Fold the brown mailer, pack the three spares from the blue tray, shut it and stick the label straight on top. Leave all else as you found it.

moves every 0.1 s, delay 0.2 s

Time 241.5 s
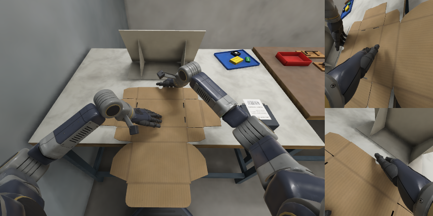C550 R506631382478597486482511598000t565596580i523581605m505584611r487578606l468570592e571595303 L477633328488599491422485439030t556396575i526359600m505343597r482354597l461377585e401604277 E500550

Li500497496m499504505
Ri500498500 Lm499505507
R501495496500497503500l501498499 Li500497495m499506507r500501502
R503490491499493508500 Li500497495m499507508
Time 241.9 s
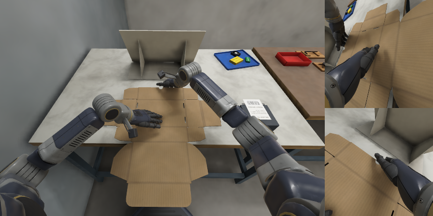C550 R506632382478596485482511598000t565596580i523581605m505584611r487578606l468569591e571595303 L478634328490599493422488438031t556396575i527358599m505343597r482354596l461377585e401605276 E500550

R503486488497491509500 Li500497495m498507508
R502483487494493506500 L500506498i500498495m498508509
R500481488490496502500i501494499l500500501 Li501498494
R499481489488498498500l500501501 Li500499498m497508509
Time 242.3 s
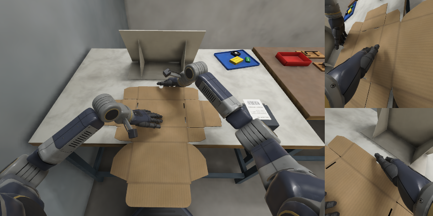C550 R507628379471594480474512596000t565596580i522584606m505584611r487578606l469568590e573596302 L478634328491599493422489438031t556396575i526357598m506343597r483354597l461377585e401605275 E500550

R498480488486499496500i501493498 Li500500501m497510512
R498478486484499495500i501493498 Li500500502
R498481482488499497500 Li500502502m497509511r499501500
R498488478i500493498e507499499 Li500501501m497511512r499501500
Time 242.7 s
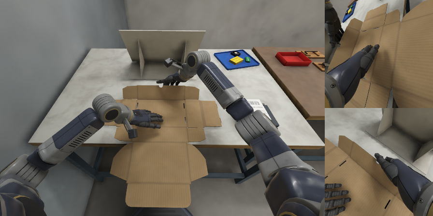C550 R507621374473589463471529591000t565596580i523583606m505584611r487578606l469568591e571589306 L478634328491599493422488438032t556396575i527355594m505343598r482355597l461377585e401605275 E500550

R500496475500499500500e515509492 Lm497510512r499502500
R501501474 Lm497510512r500500498
R500505476 Lr500499497
R500508480499500500500 Lm498511512r500498496
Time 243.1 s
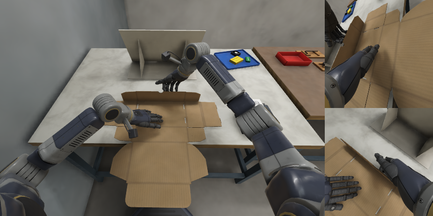C550 R506616365475585454472539588000t565596580i523580605m505584611r487578606l469568591e572587307 L478634328490599493422488439031t556396575i527357596m504344599r482357600l461377585e401605276 E500550

R500510483498500500500i500501500 Lm499512512r500497495
R500511485497500499500i500504501 Lr500496493
R500511487m501498501 Lr500495492
R500512489497500500500i500503501m501497501 Lm498511511
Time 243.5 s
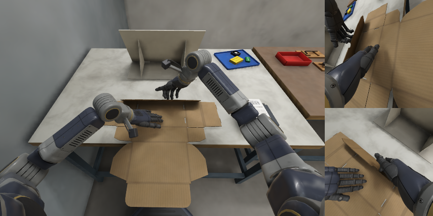C550 R506618357475585454472539588000t565596580i523576604m504586611r486579606l469568591e576593303 L478634328490599493422488439030t556396575i527357596m504345600r482357600l461377585e401605276 E500550

R499509493497500500500 Lm498513512r500498497
R499500499498499500500m500497503 Lm498513512
R499493508499499500500r500500502 Lm498513513
R500489517501500501500m500497503 Lm498513513r500499498
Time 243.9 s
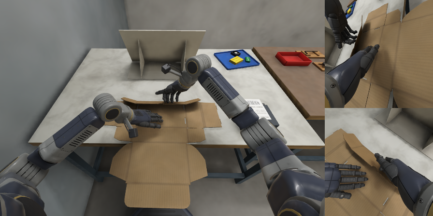C550 R506621355476585454473540588000t565596580i523580605m505585609r487578604l469568591e576595302 L478634328490599493422488439030t556396575i527357596m505345600r482355597l461377585e401605276 E500550

R500489524 Lm498514513r500499498
R500492529499500500500 Lr500498497
R500500530502500501500m500501500r500500499e489484511 Lm498514514r500499499
R500510527509500503500e498498501 Lm498514514r500498497
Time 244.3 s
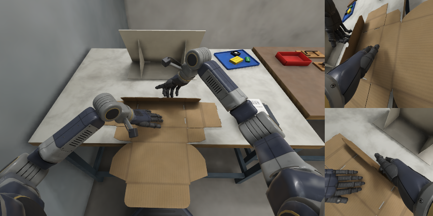C550 R506616362475586455472539588000t565596580i523580605m505582612r487578606l469568591e574590306 L478634329490599493422488439030t556396575i527357596m505346600r482357600l461377585e401605276 E500550

R502513519510501503500m500502499 Lr500498497
R502507509 Lr500500499
Rm500501499 Lr500500499
R500500500501500500500 Lr500498497
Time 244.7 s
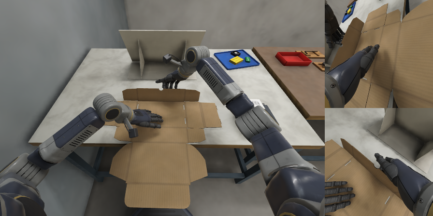C550 R506620373473588461471531591000t565596580i523580605m505583612r487578605l469568591e571588307 L478634328490599493422488439030t556396575i527357596m505346601r483357600l461377585e401605276 E500550

hold
Lm497515514r500497496
Lr500497495
R500498500 L497505499r500496495
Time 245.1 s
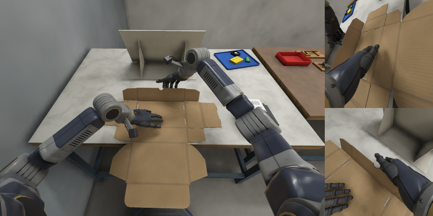C550 R507620374473589463471529591000t565596580i523580605m505584611r487578605l469568591e571589307 L478634328490599493422488439030t556396575i527357596m505346601r483358601l461377585e401605276 E500550

R502488503 L495493501496502503500r500496494
R505478506 L492482504497504501500
R508475506501499500500 L487486511500508498500m499511510r499497496
R510476502501498500500 L484496516502513494500m501498499
R516481497501496499500 L483501518503514491500m502489490
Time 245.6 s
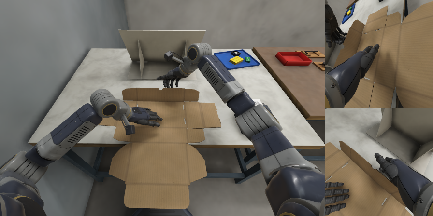C550 R508614375473589463471529591000t565596580i523580605m505584611r487578605l469568591e571584308 L476629330491599493419488443023t556396575i527357596m502360614r483356599l461377585e400602277 E500550

R521486493502494498500 L483503518504514490500m502487488r500498498
R524489490503493498500 L483503519505515491500m501492492
R525491489503493498500 L483504520505515491500m501496495r500498497
R525491489502493498500 L483506520504514490500r500498497
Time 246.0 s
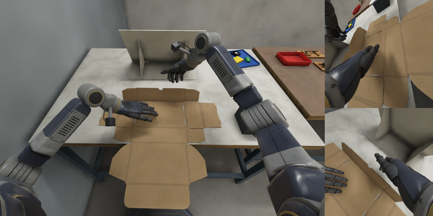C550 R515607375476590463466528590000t565596580i523580605m505584611r487578605l469568591e575582308 L470630337502600498409501459027t556396575i527357596m504351607r482356599l461377585e399603273 E500550

R525491489502492498500e517497494 L485508520504514489500r500499499
R525491489503492498500e517497493 L488513521504513488500r500501501
R525491489503493498500e515498493 L492518521503512488500
R525491489502493498500 L494521519502511490500r500501501
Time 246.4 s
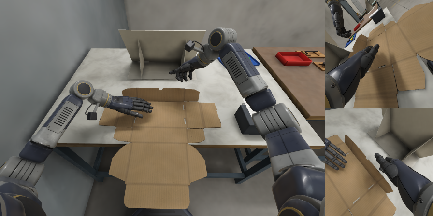C550 R526603371483592465457525587000t565596580i523580605m505584611r487578605l469568591e582582305 L463632347518598502404518481029t556396575i527357596m505347602r482353595l461377585e400604275 E500550

R525491488502492498500 L495521516501509492500
R525491488503492498500 L497519509501505495500
R525491489503493498500 L498517503501502498500
R524490488502493498500 L498515500
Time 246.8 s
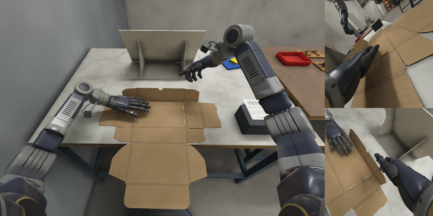C550 R537600366490594468448523582000t565596580i523580605m505584611r487578605l469568591e589582301 L460641355534594500406534497029t556396575i527357596m505347602r482355597l461377585e406603283 E500550

R523491489502493498500 L498513499
R514495494 L499509499m500500501
R504499498500498500500 Lm500501502
R500500500
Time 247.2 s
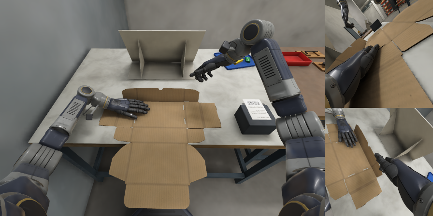C550 R548596362496596471440521577000t565596580i523580605m505584611r487578605l469568591e595582298 L460647357537593501407537499032t556396575i527355594m505344599r482353595l461377585e408604284 E500550

Lm500504505
Li500503504r500503503l499500500
Lt499500500m499505506r500503504
Ri500503502 L499505498i500503505m499505506r500504505l500501501
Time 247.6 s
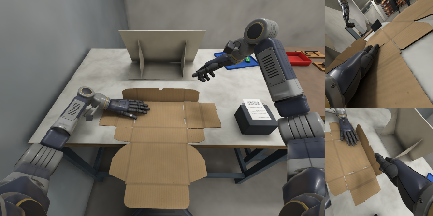C550 R549595361496596471438521576000t565596580i523580605m505584611r487578605l469568591e595582298 L460647357538592501408538500032t556396574i527354594m505344598r482353595l460376584e409604285 E500550

Rt498502498i500518507m500510505r500504503l500501500 Li500505506m499506507r500505505
Rt495505497i501537508m499532509r499521509l499509505 Li500504505r500505505
Rt492506496i503550496m499553501r497544506l496528508 Li500505506m500507508
Rt493505497i503539489m499552490r496555492l493545499 Lr500505505
Ri502522487m500533485r497543484l493542489 Lt501500500i500505506m500507508
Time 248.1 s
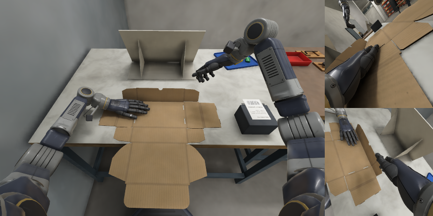C550 R549595361496596471439521576000t563598578i524599613m505596618r487585610l468571593e595582298 L460647357538592501408538500031t555396574i527355595m504344599r482354596l460377585e409604285 E500550

Rt498502499i501509492r498522486l496524488 Lm500507508r501505505
Ri500506494m500507493r499508493l498509492 L499506499i501505505m500508508r501504505
Rm500505495l499503497
Rt499501499e506492499 Lm500508508
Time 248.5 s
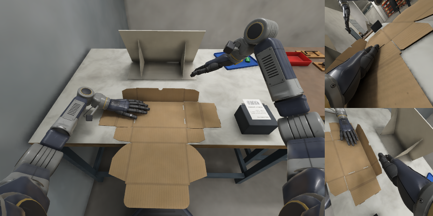C550 R549596361496596471439521576026t556603575i527639601m504649607r483642600l461619588e595582298 L460647357539592501408539500031t556396574i526355596m504345600r482355597l460377585e409604285 E500550

Ri500501499l500501499e514483496 Lr500504505
Rt501500500e517477495 Li500505505
Re516475494 Lm500508509e497497502
Re515474493
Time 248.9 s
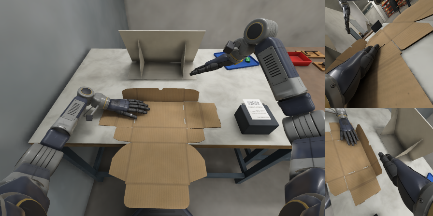C550 R549595362497596471438521576029t556604574i526643597m504653602r482644598l460622585e598578297 L460647357539592501408539500030t556396574i527356596m505346601r482355597l460377585e409604285 E500550

Rt497501500e513473493 Li500505506
Re510471495
Re509469494
R502502496501499501500t499500500e510477491 Lm499509509
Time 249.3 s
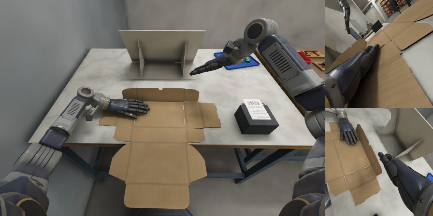C550 R549595361497596471439521576030t557603574i526643597m504653602r482644598l460623585e605566294 L460647357539592501408539500030t556396574i527356596m505346601r482355598l460377585e408604285 E500550

R510509483504495503500t502499500e519498478 Lr500504504
R519519468509490506500
R530529451513485509500
R536535441516481511500e528558422
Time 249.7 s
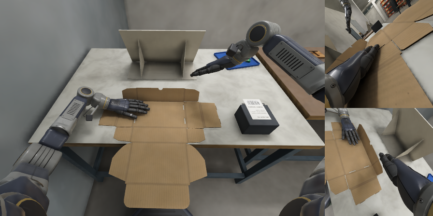C550 R551597358496596473436518574029t554604574i526643597m504654602r482644598l460623585e611557289 L460647357539592501408539500030t556396574i527356597m505346601r482355598l460377585e408604285 E500550

R538538437517480511500e513560414
R537539437516480511500e496558416 Li500505505
R533540437515479512500e482553425
R527543439514480513500e473545437 Lr501503503
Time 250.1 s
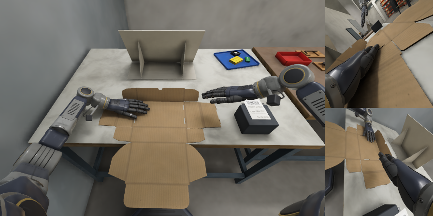C550 R567614332484599497416488553030t556604574i526643597m504654602r482644598l460623585e621588247 L460647357539592501408539500029t556396574i527357597m504347602r482356598l460377585e408604285 E500550

R514549442510482514500e468538451
R501550447506484514500e469530465
R494543457503487512500e478518478
R491536466501489510500e504489486
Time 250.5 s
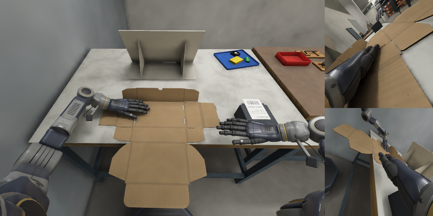C550 R576631310466593509410464526030t556604574i526643597m504654602r482644598l460623585e611602227 L460647357539592501408539499029t556396574i527357597m504347602r482356598l460377585e408604285 E500550

R491534470500491509500e520472492 Lm500509509
R481536475500492510500e513485501
R460537484501492513500e497510512
R441532495501493514500e491519519
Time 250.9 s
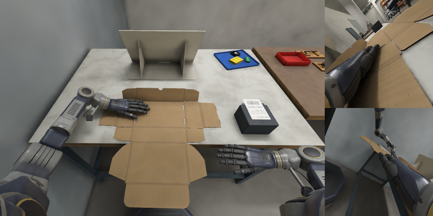C550 R572648293449586506415449510030t556604574i526643597m504654602r482644598l460623585e609601219 L460647357539592501408539500029t556396574i527357597m504347602r482356598l460377585e408604285 E500550

R430521503500495511500e486523520
R424509506500497507500e484522515 Lr500502503
R421498506500499504500e490514514 Li500504505
R442493503e496507511
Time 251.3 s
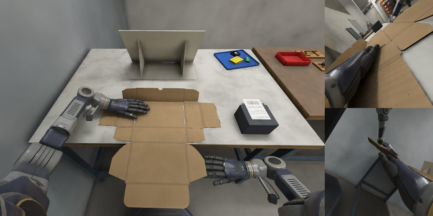C550 R548661290433574501426433501030t556604574i526643597m504654602r482644598l460623585e606607226 L460647357539592501408539500029t556396574i527357597m505347602r483356598l460377585e408604285 E500550

R475495501e498503504 Lr500502502
Re499501500 Li500504504r500501502
hold
Lr500502502
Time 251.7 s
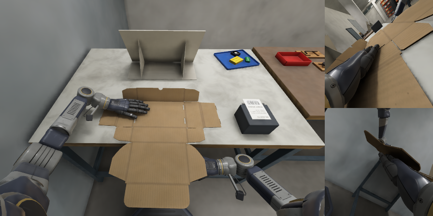C550 R524660292431572500428431500030t556604574i526643597m504654602r482644598l460623585e603611231 L460647357539592501408539500030t556396574i527356597m505346601r482355598l460377585e408604285 E500550

R500500500 Li500505505m499509510r500504503
Lr500503503
Lm499510510
R499500501
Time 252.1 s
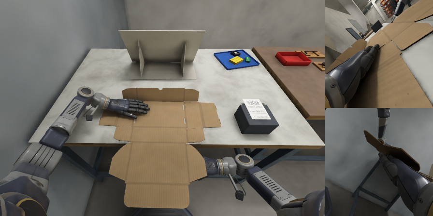C550 R524660292431572500428431500030t556604574i526643597m504654602r482644598l460623585e603611231 L460647357539592501408539499030t556396574i527356596m504346601r482355597l460377585e408604285 E500550

hold
R500500500
hold
R498497499
R491487499500501501500
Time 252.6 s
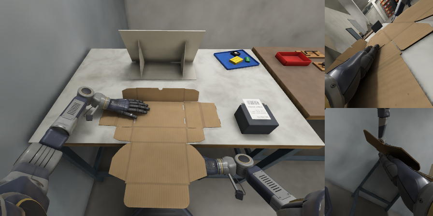C550 R524660292431572500428431500030t556604574i526643597m504654602r482644598l460623585e603612231 L460647357539592501408539500029t556396574i527357597m504346602r482355597l460377585e408604285 E500550

R485476498500502502500e508492499 Lm500510510
R485471496500503502500e514485498
R486470493500504500500e509488489
R487469493500505498500e505491484
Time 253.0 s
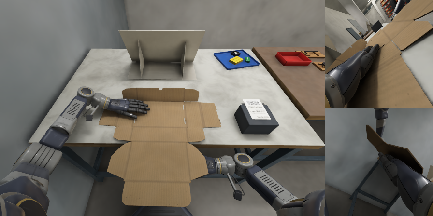C550 R519651291429571502429429502029t556604574i526643597m504653602r482644599l460623585e606608230 L460647357539592501408539500029t556396574i527357597m504346602r482355598l460377585e408604285 E500550

R488468496500506497500r501502498e507489488 Li500505505r500502502
R489469503500507496500l500501499e510487497
R489472512500508494500 Li500505506
R489476519499508492500
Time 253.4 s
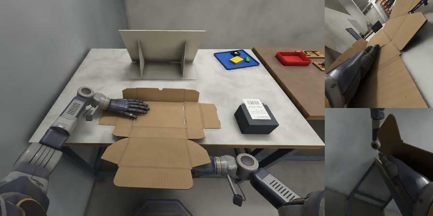C550 R514638291433574508426433510030t556604574i526643597m504653602r483645597l461621587e610603226 L460647357539592501408539500029t556396574i527357597m505347602r482355598l460377585e408604286 E500550

R490479524499509492500l499502498
R490484527499510493500 Li499504505m499510510
R491487529498510494500l497502497e515477548
R493490531498509493500l497502497 Li500504504
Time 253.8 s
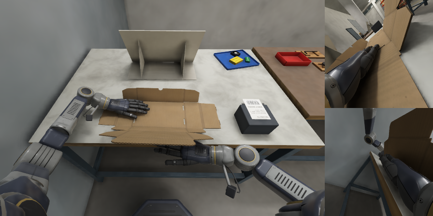C550 R510630299443581514421442519030t556604574i526643597m504653602r483645597l462622586e615599235 L460647357540592501408540500029t556396574i527357597m505347602r482355597l460377585e408604286 E500550

R495492532498507492500l496502497 Li500506506
R499495533497504491500
R502498534496500490500l496500500e495465548 Li500504505
R505503534496497490500e490481536 Lr501502502
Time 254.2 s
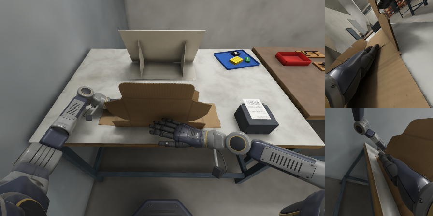C550 R508626313455588517418452529030t556604574i526643597m504653602r483645597l461624583e620584260 L460647357540592501408540500029t556396574i526357597m504347602r482355598l460377585e408604286 E500550

R506507531496495490500 Li500504504
R505509524497495492500l498499501 Li500507507
R503510518498495494500l498499501
R503512515498496495500 Li500504504
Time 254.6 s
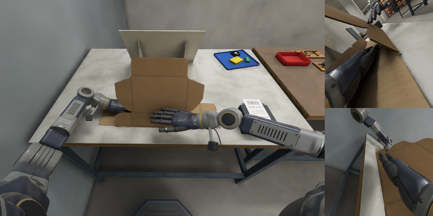C550 R511628327468594510409467526030t556604574i526643597m504653602r483645597l459625582e616575278 L460647357540592501408540500029t556396574i527357597m504347602r483355597l460377585e408604285 E500550

R503513513498497495500l499498502 Lr500502503
R502513511498497495500l500498502
R502513509499497496500l501497503 Lr500502502
R501511506499498496500
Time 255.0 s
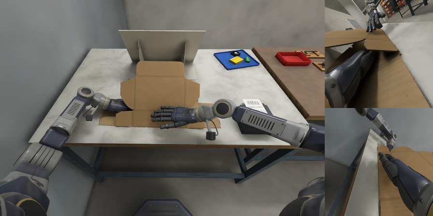C550 R512633333474596507406473522030t556604574i526643597m504653602r483645597l458626581e613577282 L460647357540592501408540500029t556396574i527357597m504347602r482355598l460377585e408604285 E500550

R500507502498499497500r498499501l500493509
R498498494497502500500l500492510e502493501 Lr501501502
R496489486498505503500l500491510e508489494 Lm500509510r501502502
R495484477499507505500r499499501l500492509e512488487 Li501504504r501502502
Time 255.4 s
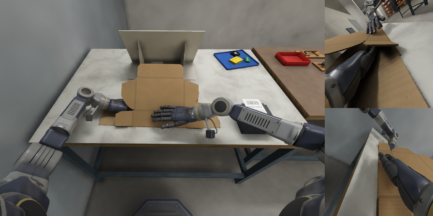C550 R512634335474596508406473519030t556604574i526643597m504653602r484646596l460627579e611579283 L460647357539592501408539499029t556396574i526357597m504347602r482355597l460377585e408604286 E500550

R495483470500508507500l500495506e515488481 Lm500510510r500502502
R493487464502507510500l500496504e515496475 Lm500509509
R493492461504506512500l500498502
R495498460504502513500 Lm500510509
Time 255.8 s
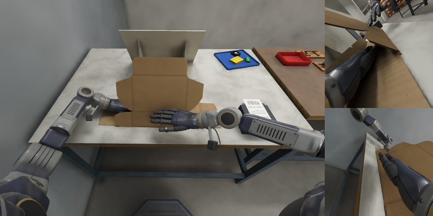C550 R510627324465593512411464529030t556604574i526643597m504654602r482645597l460619589e617574277 L460647357540592501408540500030t556396574i527357597m505346602r483355597l460377585e408604285 E500550

R500504459503498512500l500502498
R506510458502492510500l500505496e490550424 Li500504505m499510510
R509511461502488508500l500505495e486533437 Lm499510511r500502503
R505506477502492505500e491515467 Lm499511511
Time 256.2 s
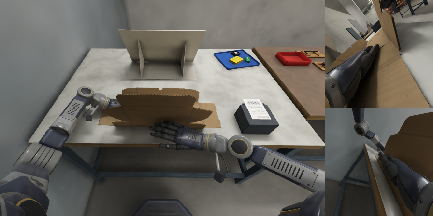C550 R509627306449584517420446527030t556604574i526643597m504654602r482645597l460618590e620588254 L460647357539592501408539499029t556396574i527357597m505347601r483355597l460377585e408604285 E500550

R501502492l500502497 Lm500510510
Rl500502497 Lr500501501
Li500504504
R508501500499500499500 L498502498r500502502
